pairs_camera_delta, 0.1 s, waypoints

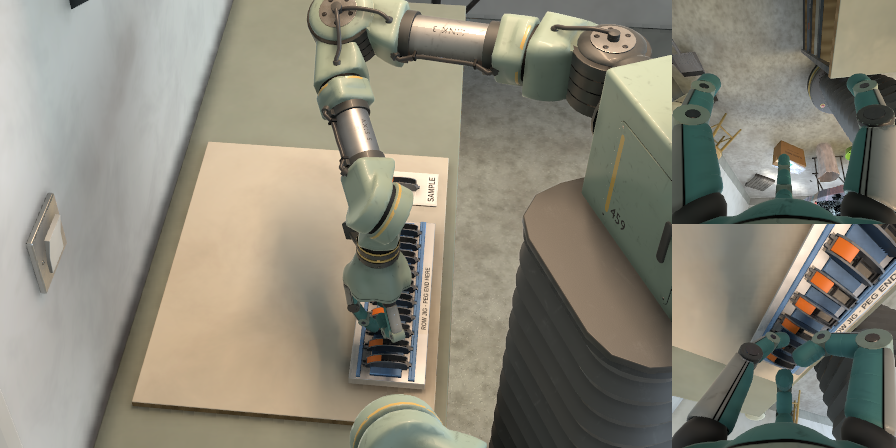R 58 145 1584, 1 70 71, 100 7 -7, 10, tips 0 -1 147, 16 10 109, -16 10 108. L 57 354 1065, 1 70 71, -31 -68 67, 142, tips 0 82 147, 71 -41 147, -71 -41 147. Base. Camera 2113, -1 -70 -71

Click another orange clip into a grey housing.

R: position x=+1 y=-2 z=+17 rotation rx=+0.1 ry=-0.1 rz=-0.5 grip=+1 thumb thumb_x=+0 thumb_y=+1 thumb_z=+0 index index_x=+0 index_y=-1 index_z=+0 middle middle_x=+0 middle_y=+0 middle_z=+1 | L: position x=+0 y=+0 z=+0 | base forward=+1 left=+0 turn_left=+0.0
